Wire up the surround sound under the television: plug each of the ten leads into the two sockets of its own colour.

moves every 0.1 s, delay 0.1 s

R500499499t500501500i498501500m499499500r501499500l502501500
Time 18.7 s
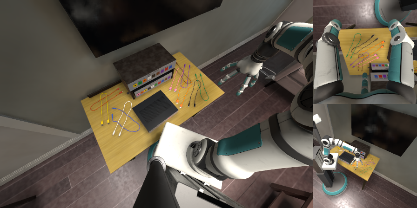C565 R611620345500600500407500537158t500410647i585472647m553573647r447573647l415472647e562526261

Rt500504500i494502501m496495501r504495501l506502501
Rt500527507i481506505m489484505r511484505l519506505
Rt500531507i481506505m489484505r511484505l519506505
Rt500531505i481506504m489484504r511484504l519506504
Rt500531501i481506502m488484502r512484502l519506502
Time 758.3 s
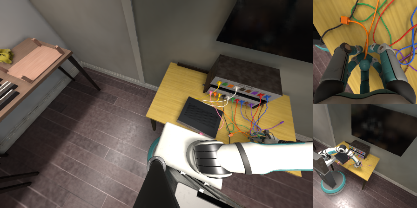C565 R678705274470590532593535486016t500478647i521493647m503504641r512483593l497495641e630571250

hold
hold
hold
hold
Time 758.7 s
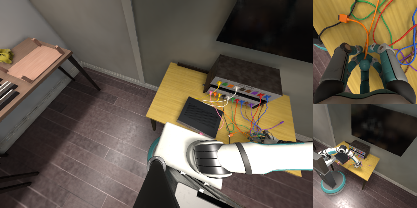C565 R678705273470590532593535487016t500478647i521493647m503504641r512483593l497495641e631571250

hold
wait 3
R498499501
hold
hold
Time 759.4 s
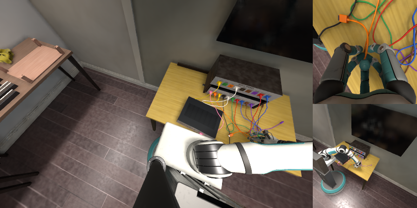C565 R678705274471590532593535487016t500478647i521493647m503504641r512483593l497495641e631571250

hold
Rm506508503l490501502
hold
Rm506508503l490500502
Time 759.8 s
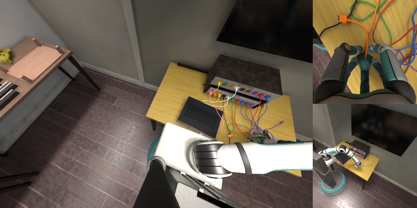C565 R678705274471590532593535487020t500478647i521493647m506509643r512483593l492496642e631571250

Rm507509503l489498503
Rm507509503l488497504
Rm507509503l488496504
Rl492497502
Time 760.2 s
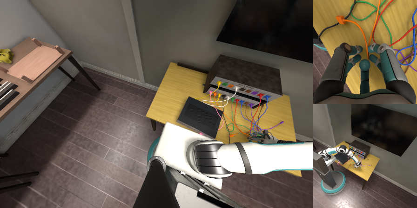C565 R678705274471590532593535487028t500478647i521493647m513518646r512483593l479493646e631571250

hold
Rm501501500
hold
hold
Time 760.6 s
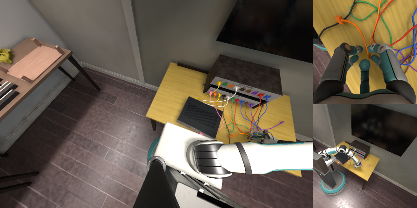C565 R678705274471590532593535487030t500478647i521493647m516521647r512483593l475492646e631571250

hold
hold
hold
R504498505500497500500
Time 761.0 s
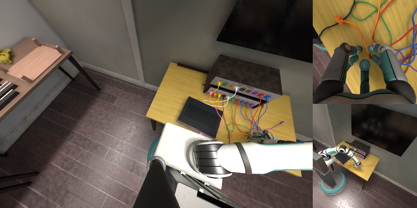C565 R678705274471590532593535487030t500478647i521493647m516521647r512483593l475492646e631571250

R509498511500495500500
R509495517501491501500
R507492519502487502500
R502488517503483504500
